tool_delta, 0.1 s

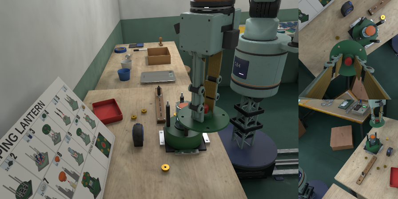R 126 307 481, -1 100 -1, 70 1 71, 41. Base. Camera 525, -3 49 87, 100 6 0

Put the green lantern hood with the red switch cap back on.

R542526483499501501490 B500500500
